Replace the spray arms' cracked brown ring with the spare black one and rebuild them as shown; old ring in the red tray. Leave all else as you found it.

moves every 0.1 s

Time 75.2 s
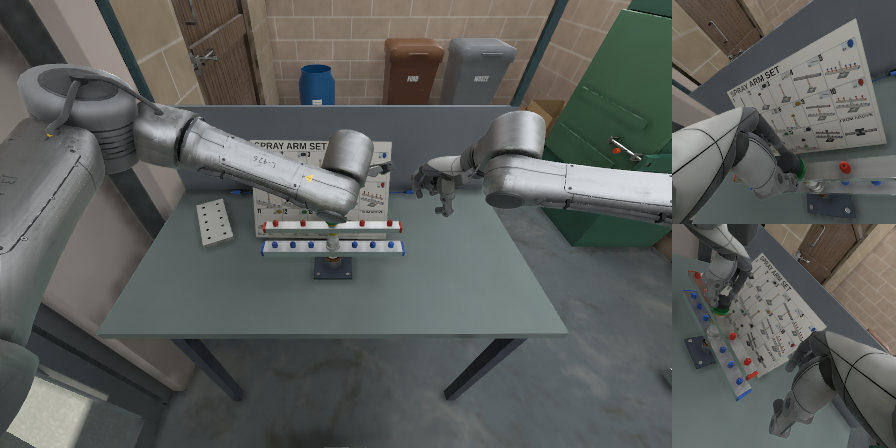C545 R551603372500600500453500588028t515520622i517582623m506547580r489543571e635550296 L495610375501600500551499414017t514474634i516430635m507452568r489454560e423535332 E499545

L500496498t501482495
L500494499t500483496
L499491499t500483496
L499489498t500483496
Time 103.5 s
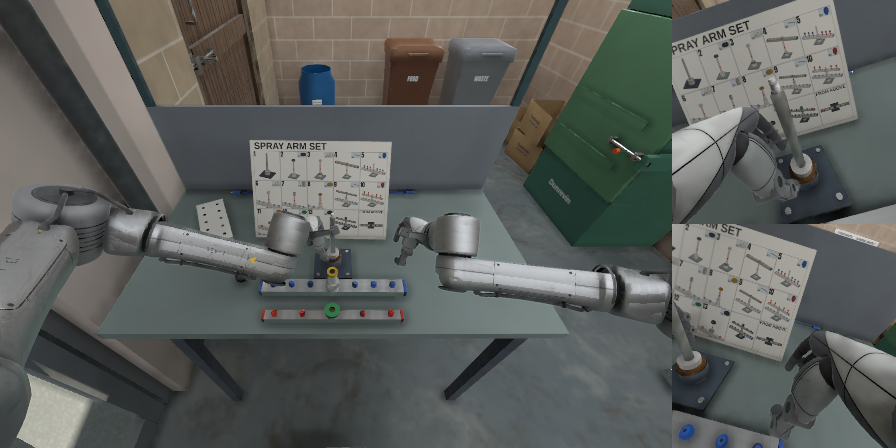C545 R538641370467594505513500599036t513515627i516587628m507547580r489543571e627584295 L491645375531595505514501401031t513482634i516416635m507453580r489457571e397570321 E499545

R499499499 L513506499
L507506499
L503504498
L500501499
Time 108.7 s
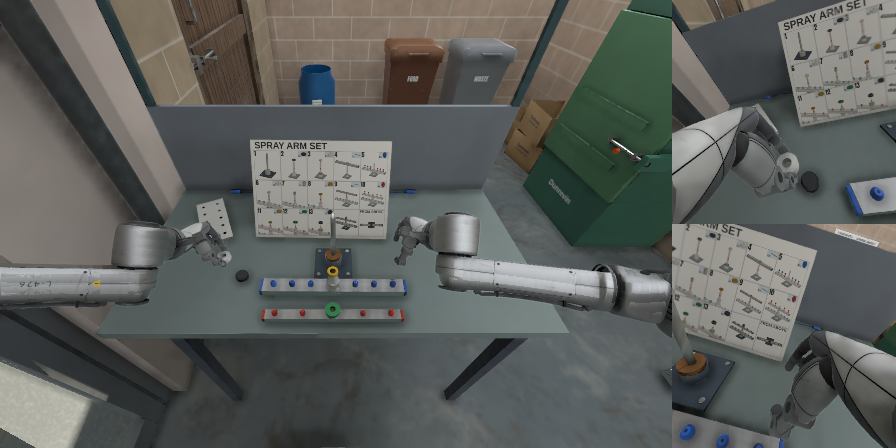C545 R538640370468594505513500599036t513515627i516587628m507547580r489543571e628584296 L422639361532594508525500403016t515473634i517429636m507451568r489453560e353553279 E499545

L466525492500498500500t500486497e493507484
L478527495t500486497e498511494
L490529497t500486497
L498526499t500486497
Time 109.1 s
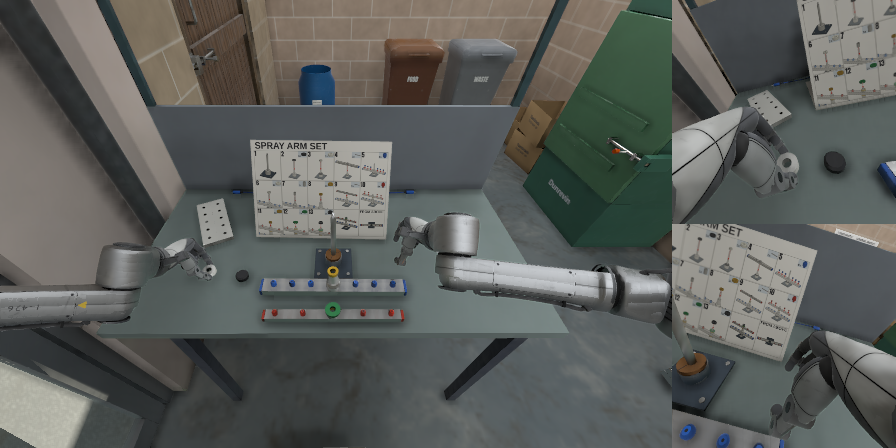C545 R538640370468594505513500599036t513515627i516587628m507547580r489543571e628584296 L412651359532594509527500404016t515473634i517429636m507451568r489453560e351558274 E499545

L500521499t500486497
L501516499t500486497
L501512499t500486497
L501506499t500486497
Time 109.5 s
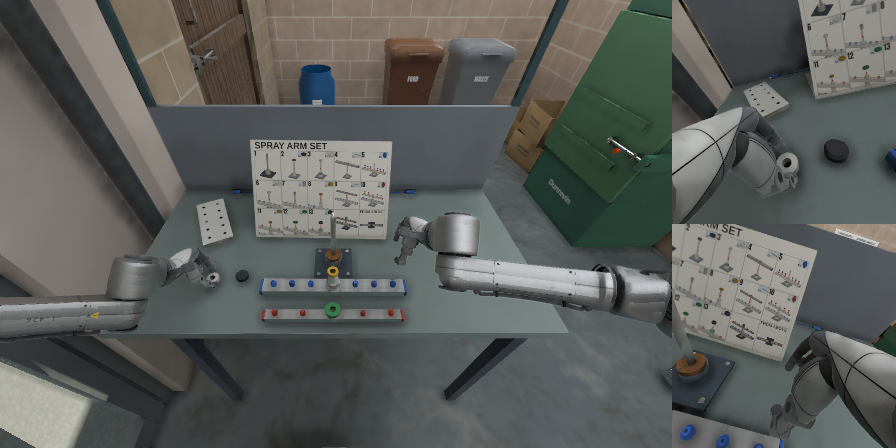C545 R538640370468594505513500599036t513515627i516587628m507547580r489543571e628584296 L411659359532594509527500404016t515473634i517429636m507451568r489453560e352564275 E499545

Lt500486497
Lt500487497
Lt500487497
R499499499 Lt500490498i501510498
R494501500 Lt500497499i500503499
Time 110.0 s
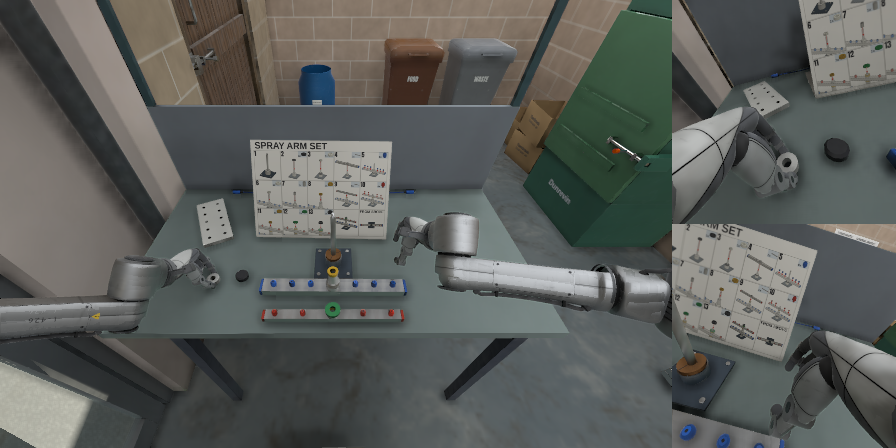C545 R538640370468594505513500599036t513515627i516587628m507547580r489543571e627584296 L411659359532594509527500404016t515473634i517428636m507451568r489453560e352565275 E499545

R487503502 Lt500501500i500500499
R478505504 Li501500500
R470507505 Lt500501500i501500500
R463509505e469515521 Lt500502500
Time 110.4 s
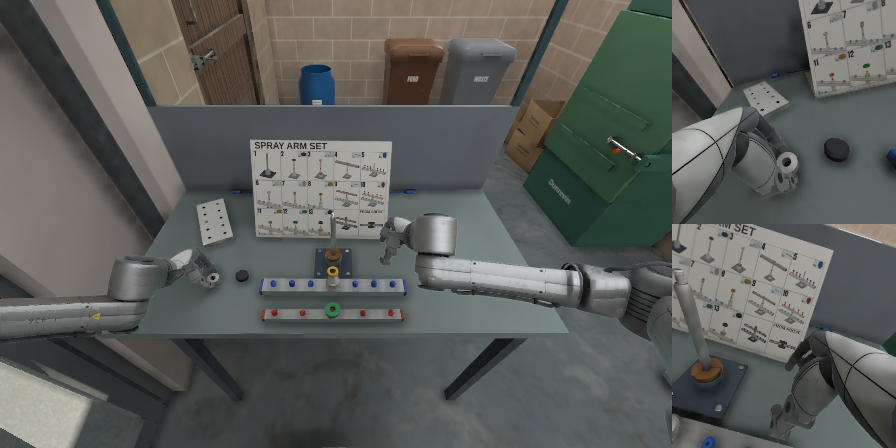C545 R527643372468595504513500599036t513515627i516587628m507547580r489543571e620589301 L411659359532594509527500404018t515473634i517426636m507451568r489453560e352565275 E499545

R459510506e465515522 Lt500504500i500498500
R461509506500500500500e466514519 Lt499508500i500493499m500501504r500501503
R467508504e470513515 L501498499t498510500i499492499m500501506r500501506
R477505503 L501493499t498510501i499495500m500500506r500501506
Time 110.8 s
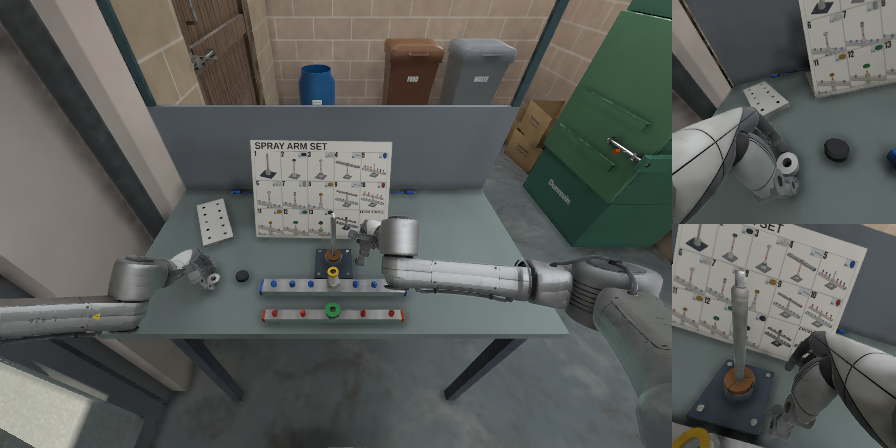C545 R512648374468595504513500599036t513515627i516587628m507547580r489543571e607595308 L412659359532594509527500404029t513481634i517419635m507452573r489455565e353565274 E499545

R486502501 L501486499t499506500i499499500m500500507r500501506
R494500500 L501477499t500499500m500500506r500501505
L501473499t501495500i500501500m500501504r500501504
L501476499
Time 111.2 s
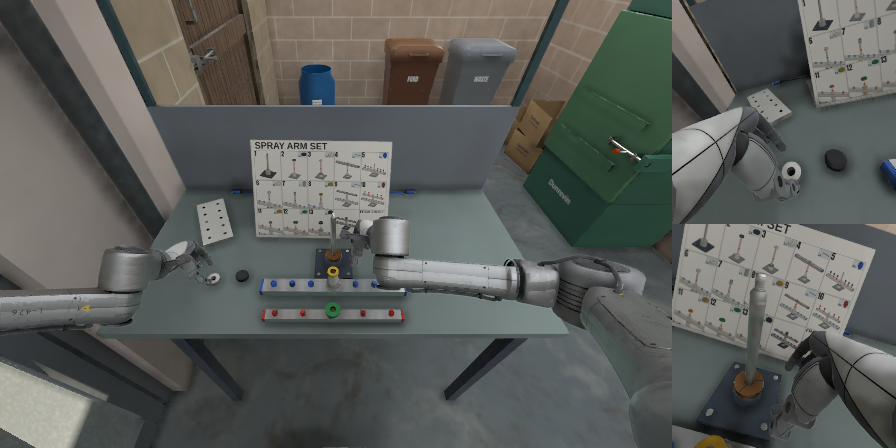C545 R509648375468595504513500599036t513515627i516587628m507547580r489543571e603596310 L412650359532594509527500404028t513481634i516419635m507453579r489456571e351559273 E499545

R501500499 L501483499m500500501
L501491499
hold
hold
L501498499
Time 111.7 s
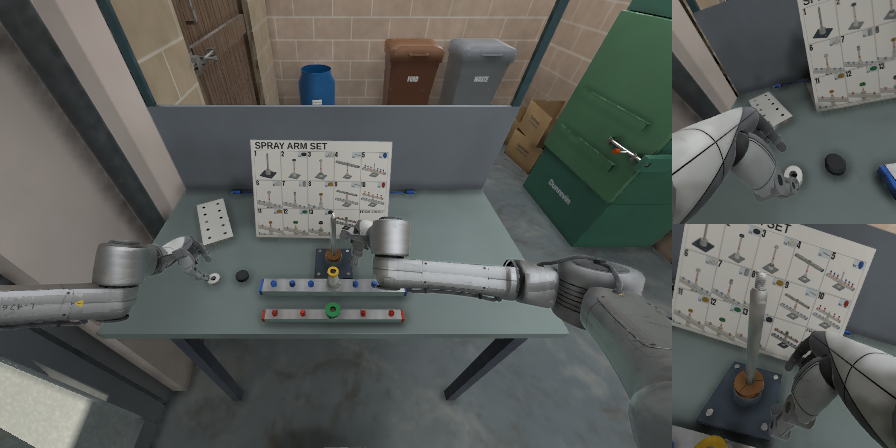C545 R509648375468595504513500599036t513515627i516587628m507547580r489543571e603596310 L412647359532594509527500404027t514479634i516419635m507453580r489456571e351556273 E499545

Le502497505
R502499499
R503499499
hold
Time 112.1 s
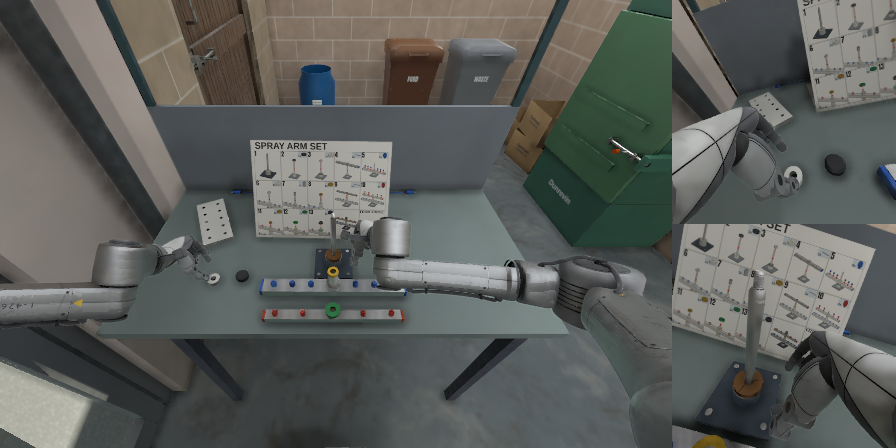C545 R509648375468595504513500599036t513515627i516587628m507547580r489543571e604596309 L412647359532594509527500404027t514479634i516419635m507453580r489456571e351555273 E499545

R501499499
hold
hold
R494501499
R487502499
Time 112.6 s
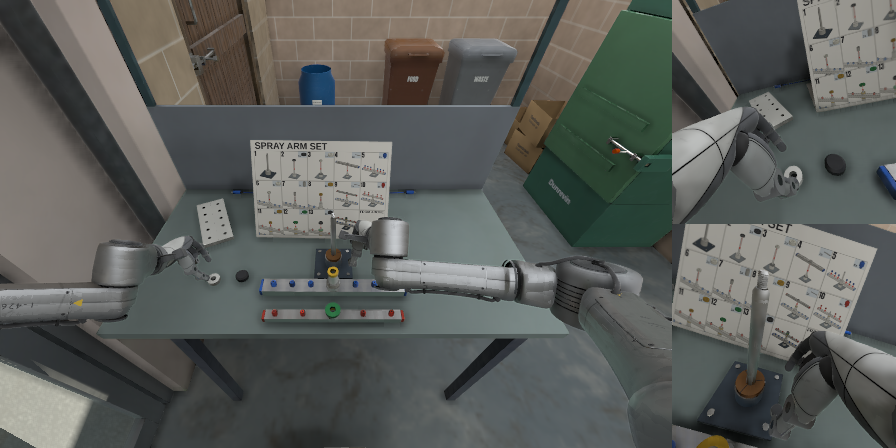C545 R507649375468595504513500599036t513515627i516587628m507547580r489543571e603597310 L412647359532594509527500404027t514479634i516419635m507453580r489456571e351555273 E499545

R482503499
R479504499e480505508
R479505499e480504508
R482505499 L501499499
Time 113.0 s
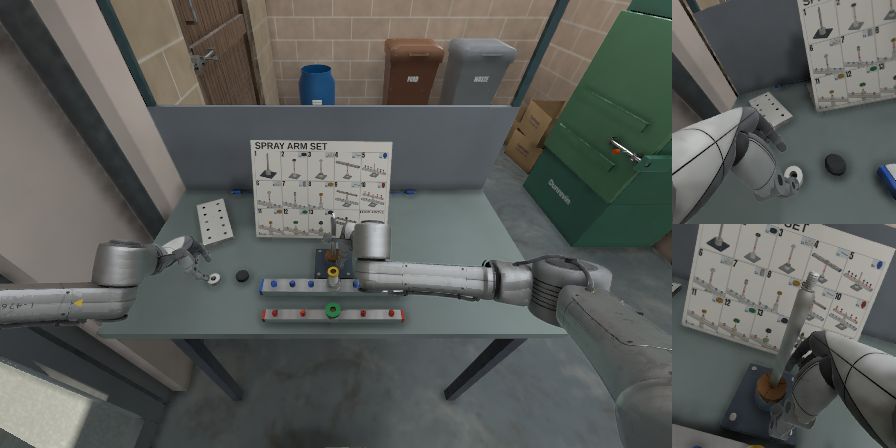C545 R499651375468595504513500599036t513515627i516587628m507547580r489543571e595599312 L412647359532594509527500404027t514479634i516419635m507453580r489456571e351555273 E499545

R487505499
R493506499
R498504499
hold
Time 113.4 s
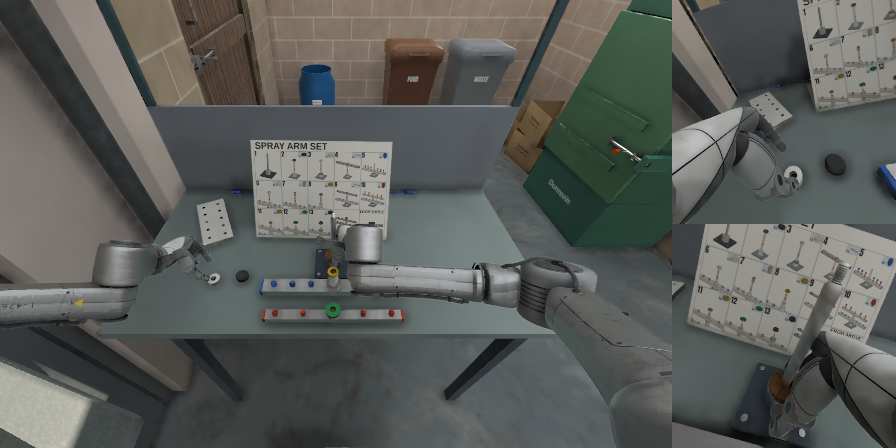C545 R496653375468595504513500599036t513515627i516587628m507547580r489543571e592601313 L412647359532594509527500404027t514479634i516419635m507453580r489456571e351555273 E499545

hold
Rt500501498i500499498
Rt501504496i500495496
Rt501504496
Ri501495498
Ri500496499
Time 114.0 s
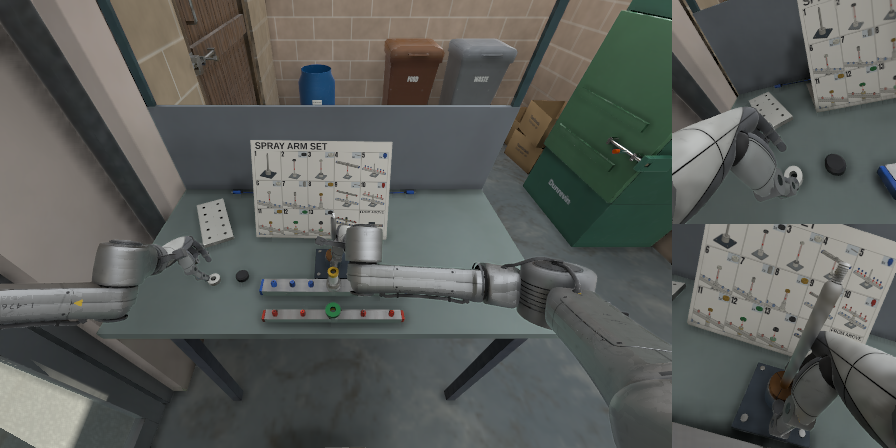C545 R496653375468595504513500599029t514519622i517581624m507547580r489543571e592601313 L412647359532594509527500404027t514479634i516419635m507453580r489456571e351555273 E499545

Rt500501500i500495500
Rt500502500i500495500
Rt501504500i501495500
R500499498i500500499
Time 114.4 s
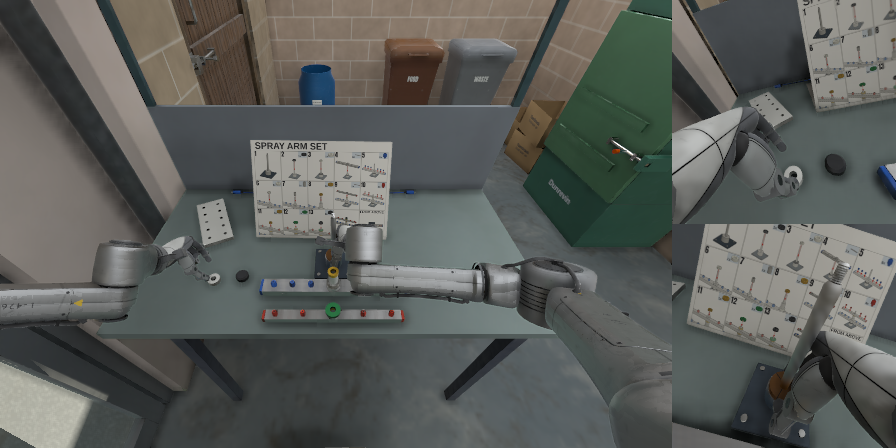C545 R496653375468595504513500599026t515520622i517577624m507547580r489543571e592601313 L412647359532594509527500404027t514479634i516419635m507453580r489456571e351555273 E499545

R500499498t500501500i501497499
Rt500503499i501493498m500500498r500501498
Rt500506499i502489497m500500496r500500497
Rt500507499r500500497
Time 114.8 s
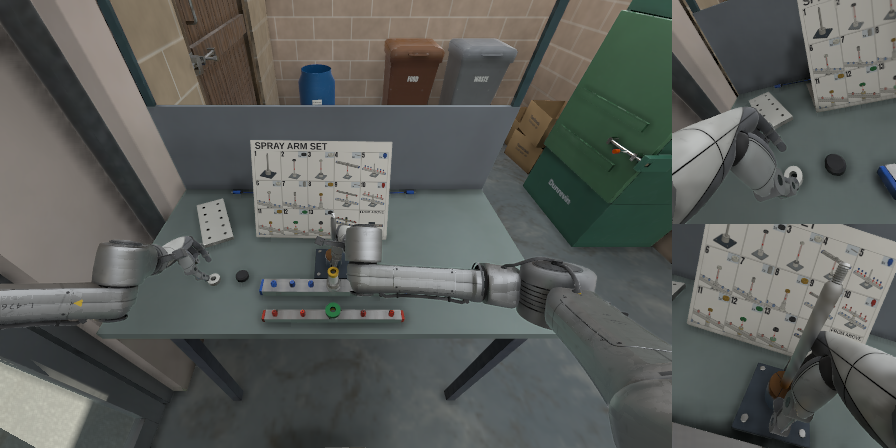C545 R496653375468595504513500599024t515522622i517577624m507547578r489544569e591601313 L412647359532594509527500404027t514479634i516419635m507453580r489456571e351555273 E499545

Rt500508499i501489497m500500497r500500497
Rt500508499m500500497r500500497
Rt500507499m500500497r500500497
Rt500507499m500500497r500501497
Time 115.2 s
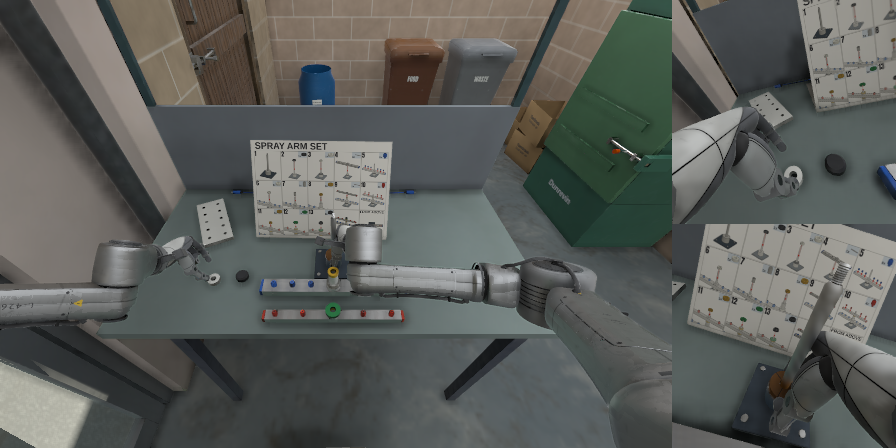C545 R496653375468595504513500599024t515522622i517577624m507547574r489544565e591601313 L412647359532594509527500404027t514479634i516419635m507453580r489456571e351555273 E499545

R501498498t500507499m500500497r500501497 L502498499500501500500
R501493498t500507498m500500497r500501497 L507494498500503501500
R501486498t500507498m500500497 L512489496501506502500
R501477498t500508498i502487496m500501498r500501498 L518484494501509503500
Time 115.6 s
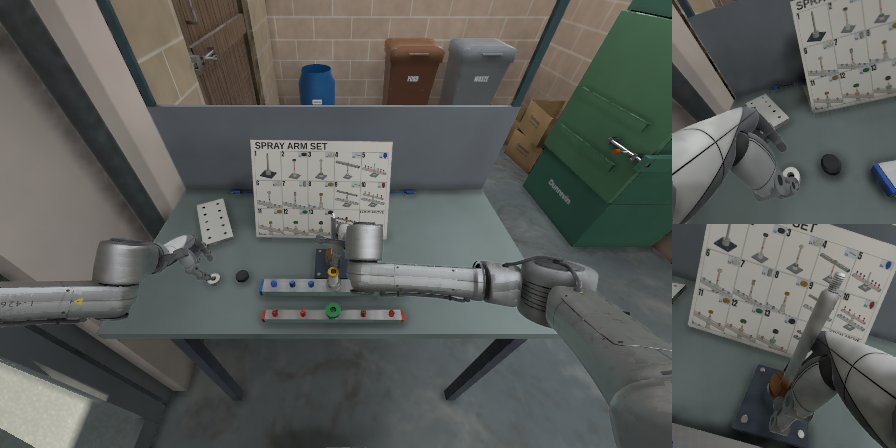C545 R496651374468595504513500599023t515522622i517576624m507547570r489545562e592600313 L414645359531595508522501403027t514479634i516419635m507453580r489456571e351554274 E499545

R501470499t500508499i502489497m500501498e502485509 L522481493501511504500
R501462499t500508499m500501499r500501499e502479512 L523480493501512504500
R500456499t500508499e502476513 L523480493501513504500
R500453498t500508499e501476513 L522480493501513504500
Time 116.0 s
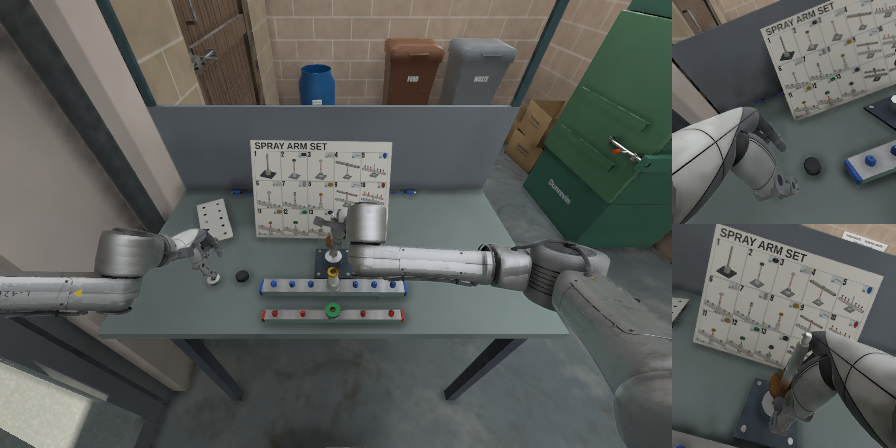C545 R496636375467594504513500599024t515522622i518575624m507548568r489546560e593593317 L423638356526596504505503400027t514479634i516419635m507453580r489456571e352549276 E499545

R501452498t500508498e501475513 L523481493501512504500
R501451498t500508498e500473513 L523481492501512504500
R501453499t500508498 L523480493501513504500
R505459499t500508499 L523480493501513504500
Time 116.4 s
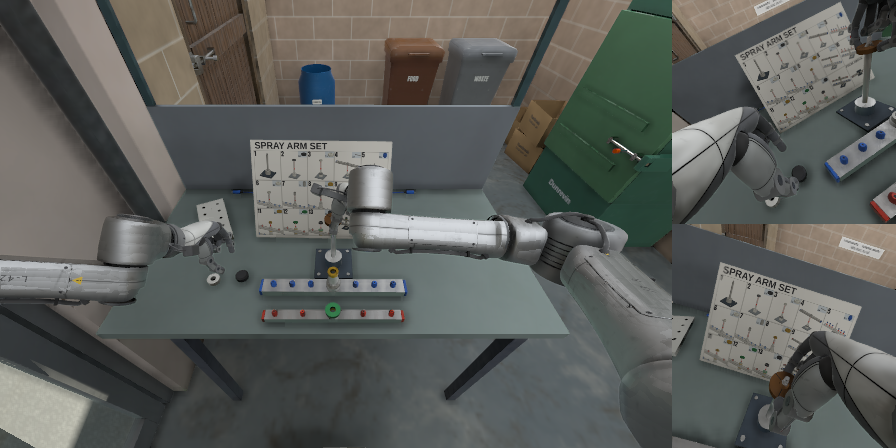C545 R496616375468594504513500599024t515522622i518575624m507548568r489546560e594582322 L432630353521598501486504401027t514479634i516419635m507453580r489456571e354543279 E499545

R511468498 L523480493501512504500
R519481498500499500500 L524481492501512504500
R526492497500498500500 L524481493501513504500
R528498491500493500500e530492486 L524481493501513505500
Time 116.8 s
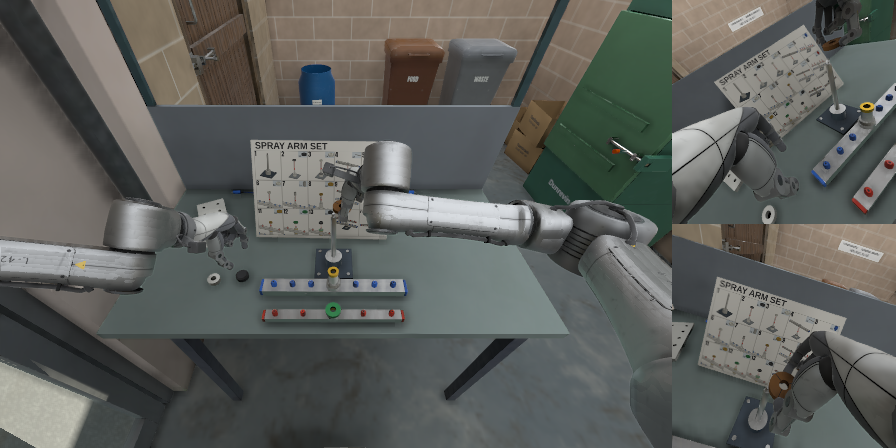C545 R503607374468595504512500599024t515522622i518575624m507548568r489546560e601577321 L442622351515599500468505405027t514479634i516419635m507453580r489456571e357537284 E499545

R525498485500487500500 L523480493501513505500
R521497481500483500500 L523480492501513504500e512480514
R518496480500481500500 L523481492500512504500
R517496480500480500500 L523481493500512504500
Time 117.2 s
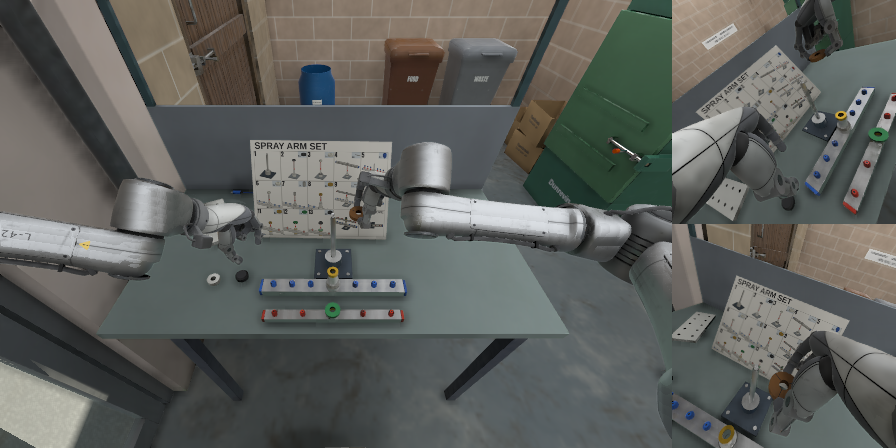C545 R511606367468595497489500599024t515522622i518575624m507548568r489546560e614573313 L451614348508600499451503413027t514479634i516419635m507453580r489456571e361530289 E499545

R517496480499480500500 L523480493501512504500
R517496480499481500500 L523481492501512504500
R516496480500481500500 L522481493501512504500
R516496480500481501500 L519484494501510503500
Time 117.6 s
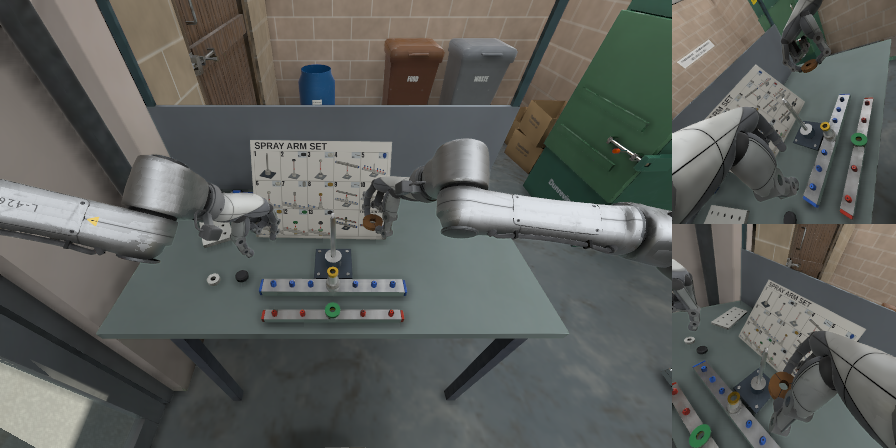C545 R518605358471595488462500592024t515522622i518575624m507548568r489546560e625566305 L460606346502600499436501423027t514479634i516419635m507453580r489456571e366522294 E499545

R516496479499480501500 L514488495501507502500
R516496479499480500500 L507493496500504501500
R515496480500481500500 L502497498
R513497483500484500500
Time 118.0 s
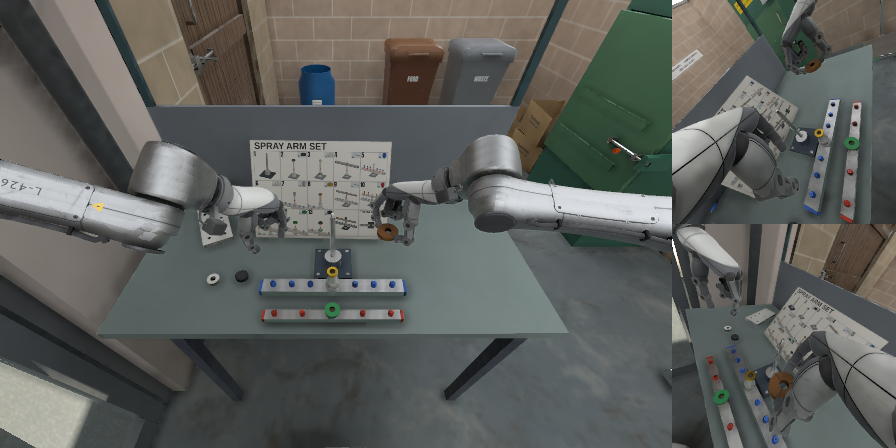C545 R525604350475595480437499578024t515522622i518575624m507548568r489546560e633557298 L463603344500600500431500428027t514479634i516419635m507453580r489456571e369518296 E499545

R510497486500487500500
R506498491499492500500
hold
hold
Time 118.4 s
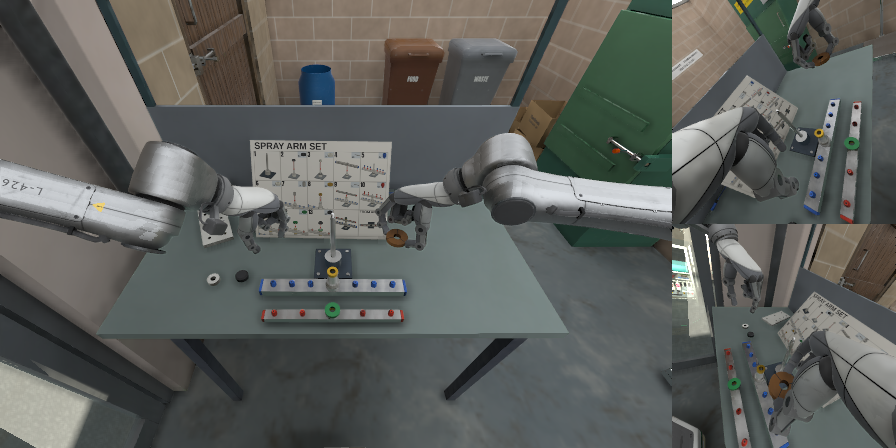C545 R529603346477594477428500569024t515522622i518575624m507548568r489546560e635554296 L463603345500600500431500428027t514479634i516419635m507453580r489456571e369518297 E499545

hold
R499499499
hold
R498499499
hold
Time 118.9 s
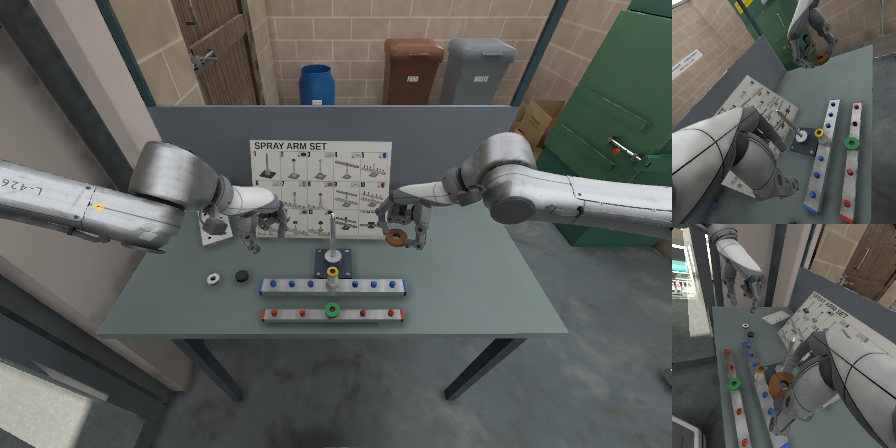C545 R528603346477594476428500569024t515522622i518575624m507548568r489546560e635554296 L463603345500600500431500428027t514479634i516419635m507453580r489456571e369518296 E499545

hold
hold
E493500
E472499
E440498
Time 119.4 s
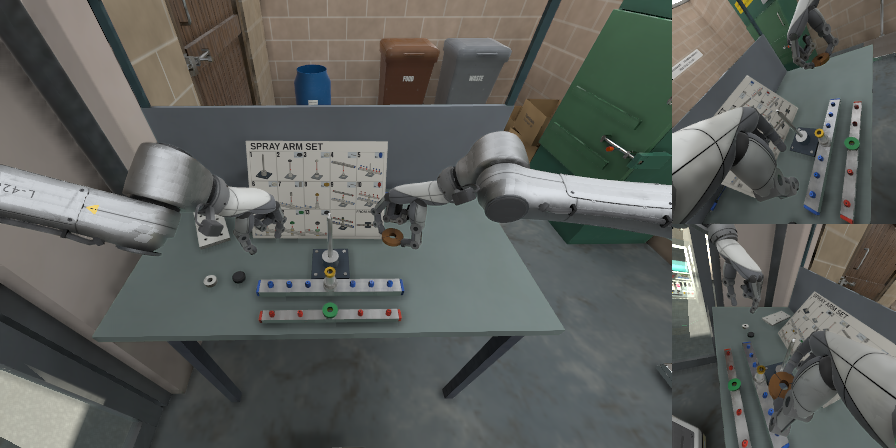C544 R524603347478594476426500567024t515522622i518575624m507548568r489546560e633554300 L460603343500600500433500426027t514479634i516419635m507453580r489456571e367518292 E498545

E405496
E377495
E359494
E355494
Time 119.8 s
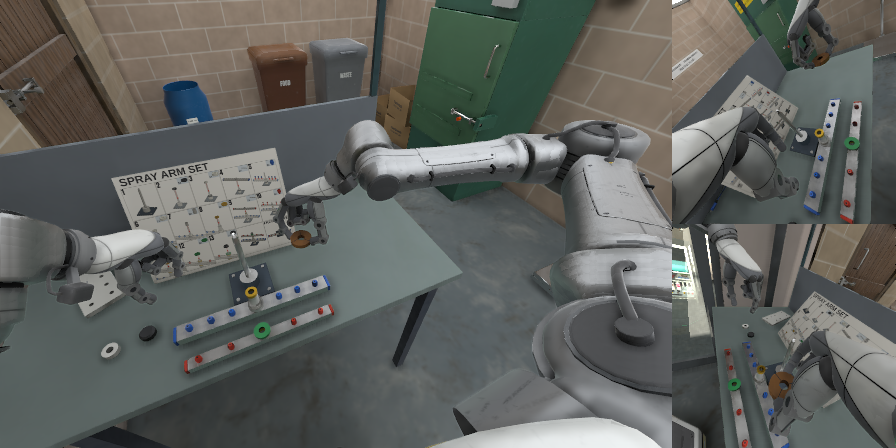C543 R470604346491594468404500527024t515522622i518575624m507548568r489546560e588554352 L414604314500600500473500404027t514479634i516419635m507453580r489456571e353519227 E471544

E365494
E388495
E422496
hold
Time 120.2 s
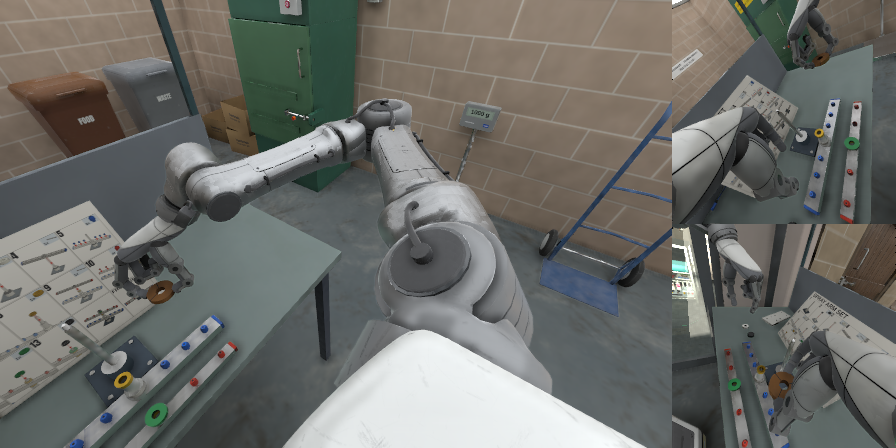C542 R417604317508594468403500476024t515522622i518575624m507548568r489546560e516555380 L383604261500600500524500403027t514479634i516419635m507453580r489456571e373519156 E442542

hold
hold
hold
hold
hold
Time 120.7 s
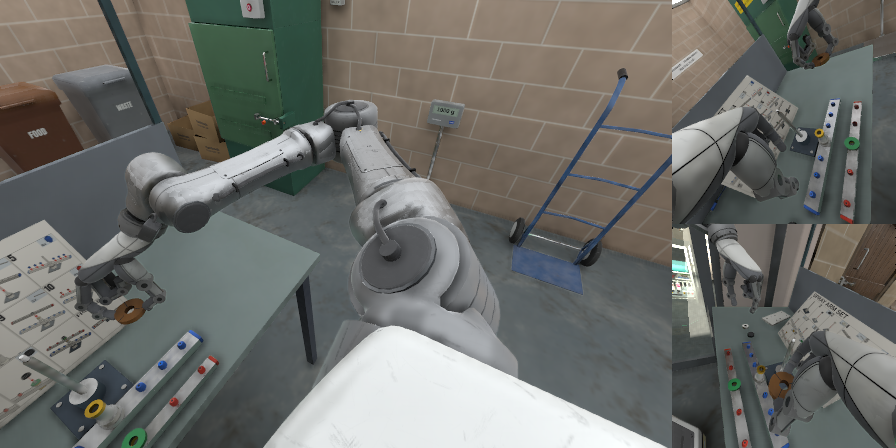C542 R411604311510594469405500470024t515522622i518575624m507548568r489546560e506555381 L381604254500600500530500405027t514479634i516419635m507453580r489456571e378519148 E438542

hold
B500499500
B499496501
B498490502
B497484502
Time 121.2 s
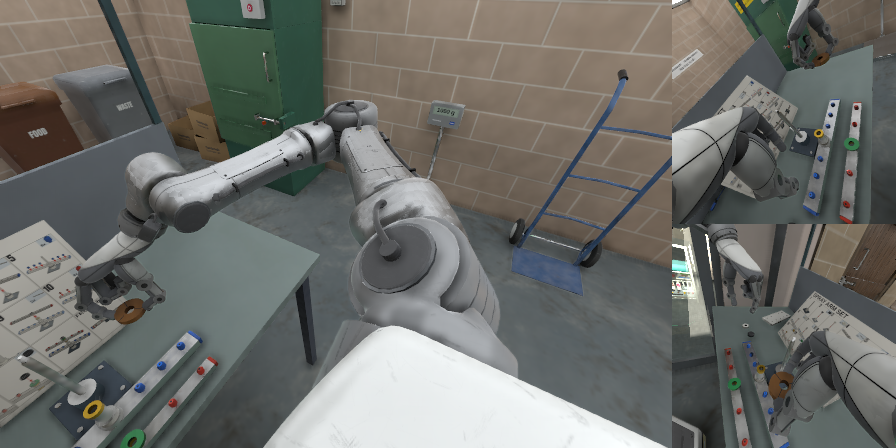C542 R411604311510594469405500470024t515522622i518575624m507548568r489546560e507555382 L382604254500600500530500405027t514479634i516419635m507453580r489456571e379519149 E438542

B496479503
B495474504
B495468504
B494463505
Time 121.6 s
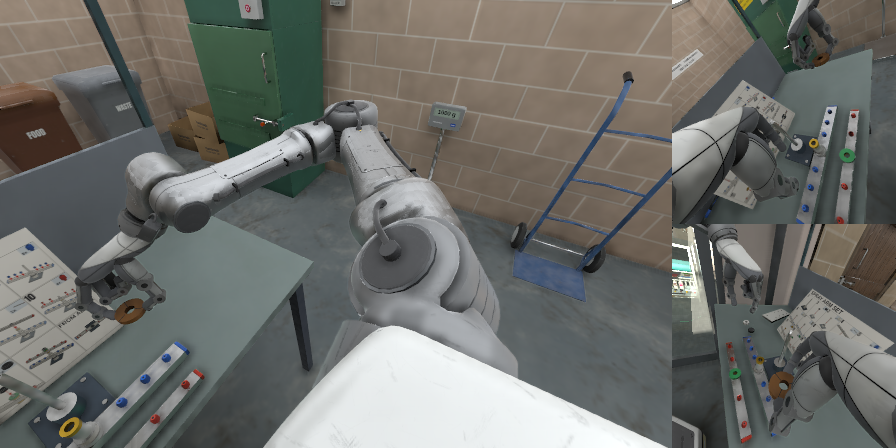C542 R411604311510594469405500470024t515522622i518575624m507548568r489546560e507555381 L382604254500600500530500405027t514479634i516419635m507453580r489456571e379519148 E438542

B493459506
B491454507
B491449507
B490445508
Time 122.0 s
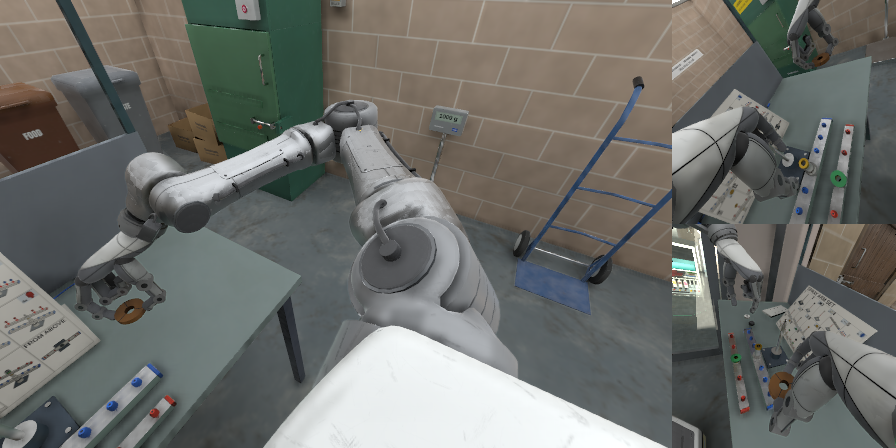C542 R411604311510594469405500470024t515522622i518575624m507548568r489546560e507555381 L382604254500600500530500405027t514479634i516419635m507453580r489456571e379519148 E438542

B490442508
B489439509
B489436509
B488433510
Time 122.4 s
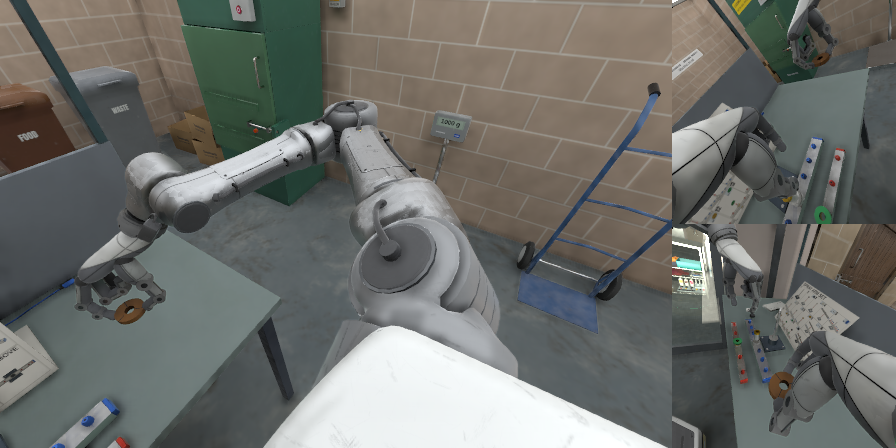C542 R411604311510594469405500470024t515522622i518575624m507548568r489546560e507555381 L381604254500600500530500405027t514479634i516419635m507453580r489456571e379519148 E438542

B488430510
B487428510
B487427510
B487426511
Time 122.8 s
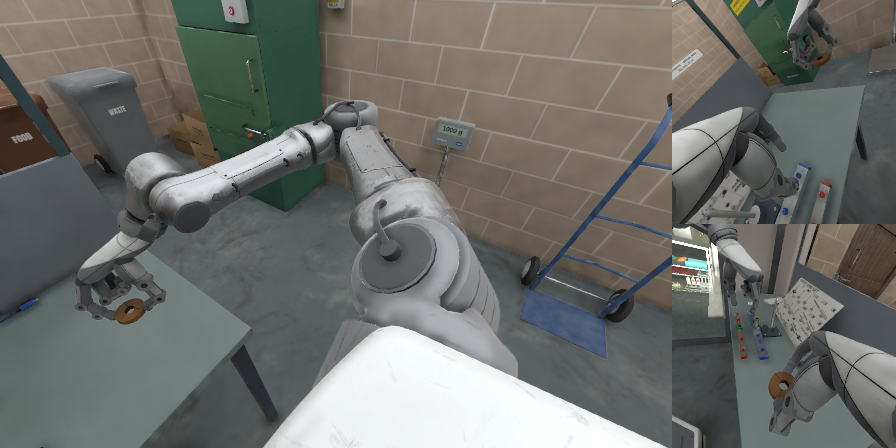C542 R411604311510594469405500470024t515522622i518575624m507548568r489546560e506555381 L381604254500600500530500405027t514479634i516419635m507453580r489456571e378519148 E438542

B487425511
B487426511
B487426510
B487426510
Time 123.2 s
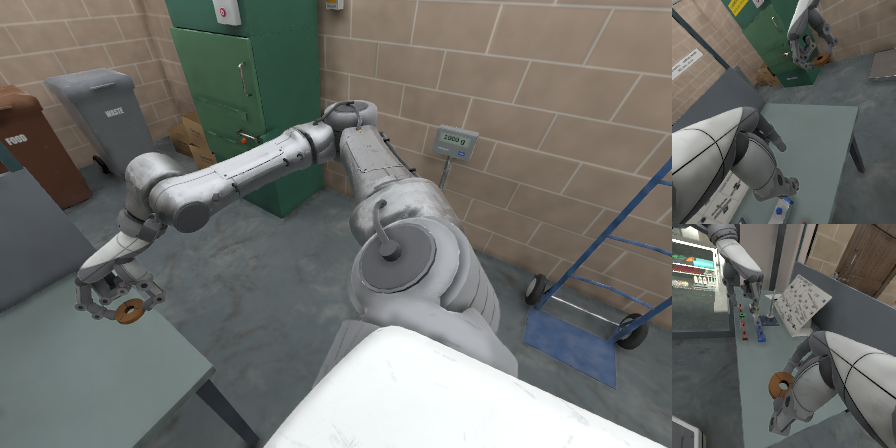C542 R411604311510594469405500470024t515522622i518575624m507548568r489546560e506555381 L381604254500600500530500405027t514479634i516419635m507453580r489456571e378519148 E438542

B487427510
B488429511
B488430510
B488433510
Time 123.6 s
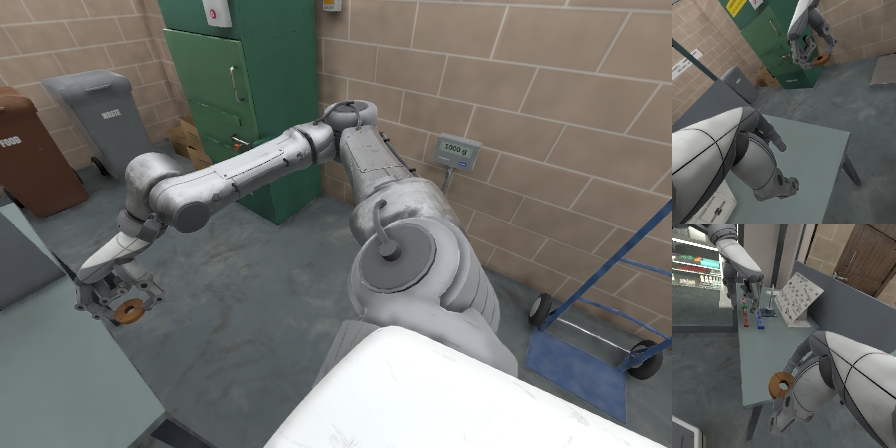C542 R411604311510594469405500470024t515522622i518575624m507548568r489546560e506555381 L381604254500600500530500405027t514479634i516419635m507453580r489456571e378519148 E438542

Rt503509498 B489436509
B489438509
B490442508
B490446508
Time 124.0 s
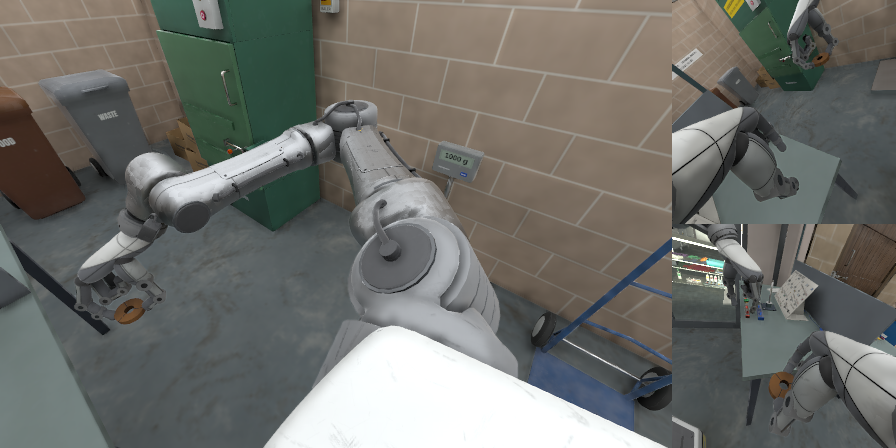C542 R411604311510594468405500470024t515522622i518575624m507548568r489546560e506555380 L381604254500600500530500405027t514479634i516419635m507453580r489456571e378519148 E438542

Rt503509499 B491450507
R500499497501500500500 B492454507
B493459506
B493464505
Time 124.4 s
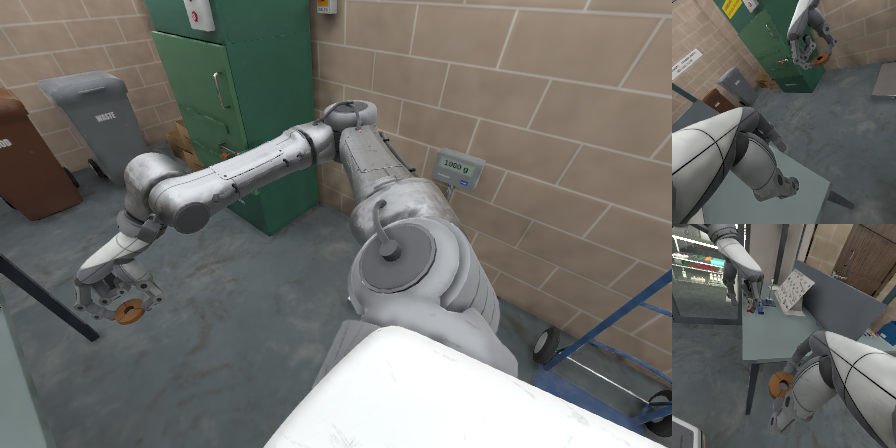C542 R411604311510595469405500470024t515522622i518575624m507548568r489546560e506555380 L381604254500600500530500405027t514479634i516419635m507453580r489456571e378519147 E438542

Rt503509499 B494469504
R500499498t503509499 B495474504
Rt503509499 B497479503
Rt503509498 B498485502
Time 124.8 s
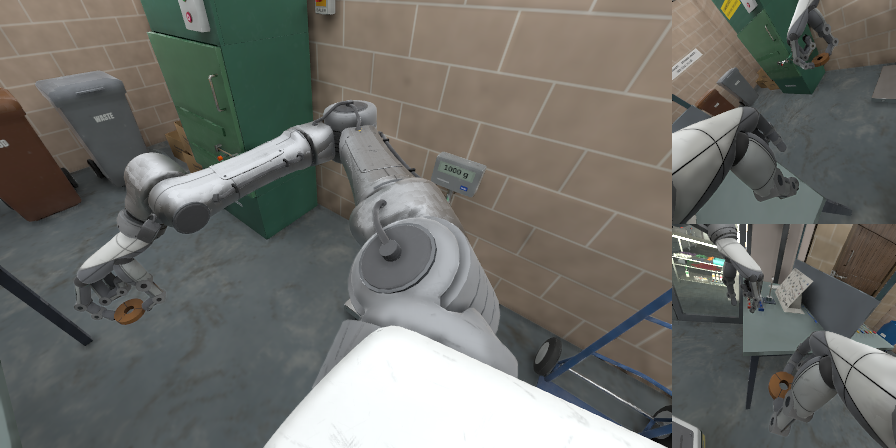C542 R411604311510595469405500470024t515522622i518575624m507548568r489546560e506555380 L381604254500600500530500405027t514479634i516419635m507453580r489456571e378519147 E438542

Rt503509498 B498490501
Rt503509498
Rt503509499i501490496 B501497502
Rt503509499 B505494505
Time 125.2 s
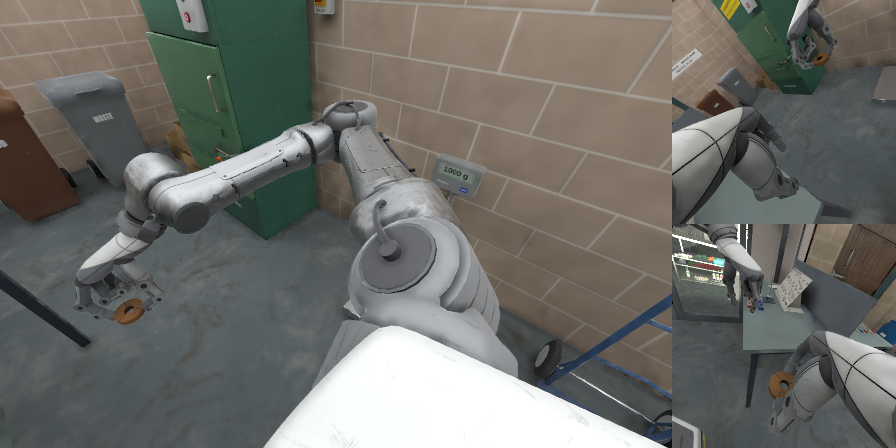C542 R411604311510595469405500470024t515522622i518575624m507548568r489546560e506555381 L381604254500600500530500405027t514479634i516419635m507453580r489456571e378519148 E438542

Rt503509499 B510488509
Rt503509499i501491497 B514483512
Rt503509499 B518478515
Rt503509499 B522473519
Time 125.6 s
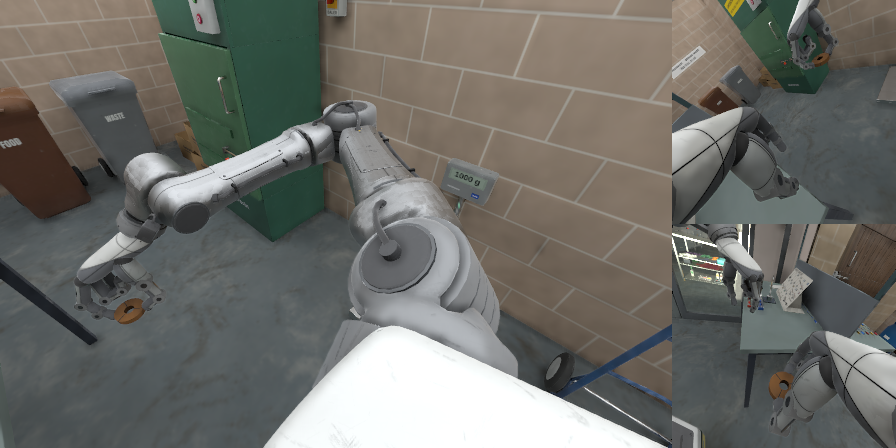C542 R411604311510595469405500470024t515521622i517574624m507548568r489546560e506555381 L381604254500600500530500405027t514479634i516419635m507453580r489456571e378519149 E438542

Rt503509499 B525469523
Rt503509499 B529465526
Rt503509498 B532461528
Rt503510498 B535457531
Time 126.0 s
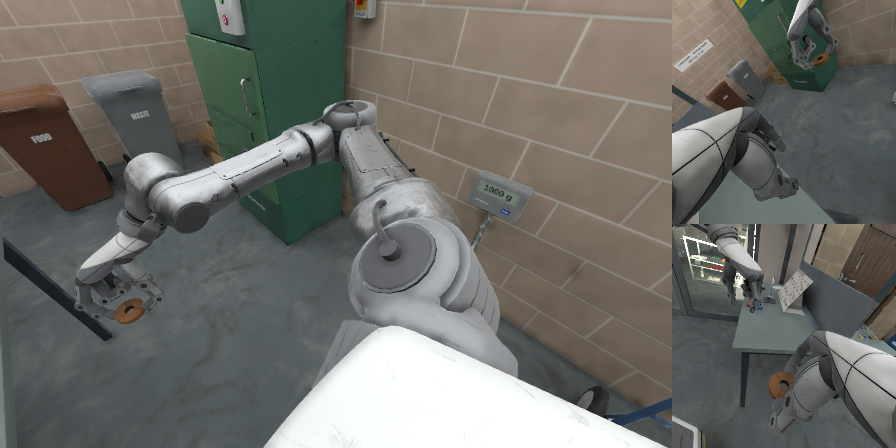C542 R411604311510595469405500470024t515521622i517574624m507548568r489546560e506555382 L381604254500600500530500405027t514479634i516419635m507453580r489456571e378519149 E438542

Rt503509498 B538454533
Rt503509499 B541451535
Rt503509499 B543448537
Rt503509499 B545446539
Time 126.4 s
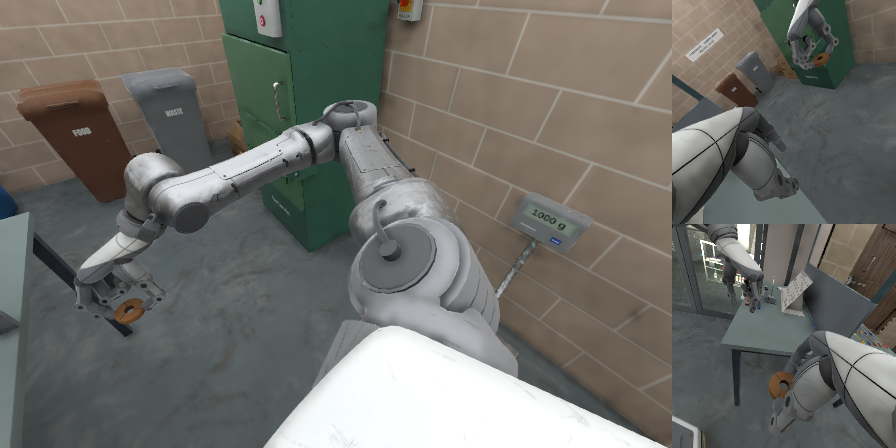C542 R411604311510595469405500470024t515521622i517574624m507548568r489546560e506555381 L381604254500600500530500405027t514479634i516419635m507453580r489456571e378519148 E438542

Rt503509499 B547445540
Rt503509499 B548444541
Rt503509498 B548443541
Rt503510498 B548443542
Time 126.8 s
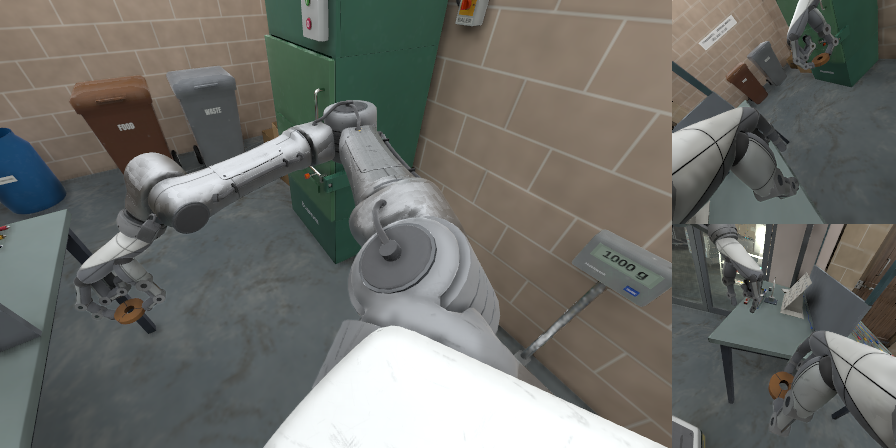C542 R411604311510595469405500470024t515521622i517574624m507548568r489546560e506555381 L381604254500600500530500405027t514479634i516419635m507453580r489456571e378519148 E438542

Rt503509498 B548443542
Rt503509499 B547444541
Rt503509499 B547445540
Rt503509499 B545446539
